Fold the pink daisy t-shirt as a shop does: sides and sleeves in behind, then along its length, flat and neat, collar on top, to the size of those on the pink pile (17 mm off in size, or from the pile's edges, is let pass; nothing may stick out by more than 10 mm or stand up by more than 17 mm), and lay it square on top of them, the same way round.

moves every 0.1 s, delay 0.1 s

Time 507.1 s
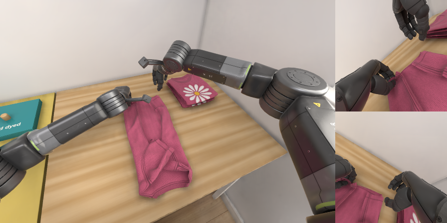C547 R491598381490599503468494594027t515527624i521567625m504572625r487571622l472572610e571550313 L459614367497595530517530406000t517456622i522441626m504444625r487449622l473447609e405582276

R495512497498499496500
R495512498498499497500 L500499499
R496512498498499497500m500499500
R495512498498499497500
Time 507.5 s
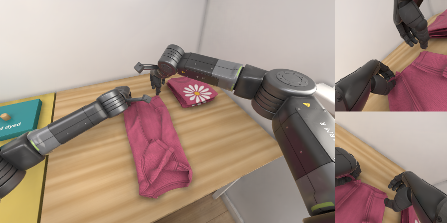C547 R489603380495600499466499594031t515524625i521570626m504570626r487571622l472573610e566552313 L459614367498595530517530406000t517456622i522441626m504444625r487449622l473447609e405582276

R496510498499499496500
R496509499499500497500
R497507499499500497500
R498506499
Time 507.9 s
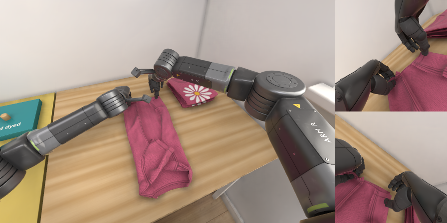C547 R488608380499600497465503594031t515524625i521570626m504570626r487571622l472573610e562553314 L459614367498595530517530406000t517456622i522441626m504444625r487449622l473447609e405582276

R499503499
hold
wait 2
R500502499
R500505499
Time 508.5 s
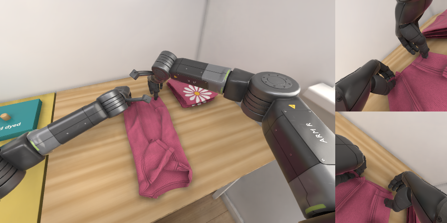C547 R487610380501600496465504594031t515524625i521570626m504570626r487571622l472573610e561554314 L459614367498595530517530406000t517456622i522441626m504444625r487449622l473447609e405582276

R500507499
R500505500
R499503501
R499502502
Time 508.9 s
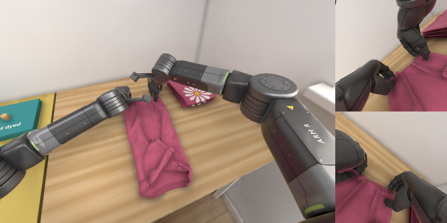C547 R487613380501600496465504594031t515524625i521570626m504570626r487571622l472573610e560555314 L459614367498595530517530406000t517456622i522441626m504444625r487449622l473447609e405582276

R499501503
R499500504
R499499504
R499499503
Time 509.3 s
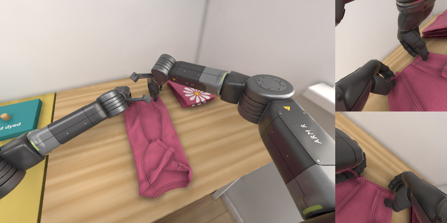C547 R487614382501600496465504594032t515523625i521570626m504570626r487571622l472573610e559556314 L459614367498595530517530406000t517456622i522441626m504444625r487449622l473447609e405582276

R499499501
hold
hold
Rt500501500
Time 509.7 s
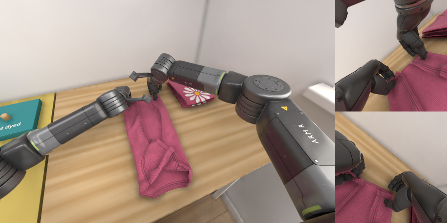C547 R486614383501600496465504594031t515524624i521570626m504570626r487571622l472573610e558556314 L459614367498595530517530406000t517456622i522441626m504444625r487449622l473447609e405582276

Rt499501499
hold
hold
R501500499t500501500
hold
R500500499
R500500499
R500501499
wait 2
R500501499
Rt501501500
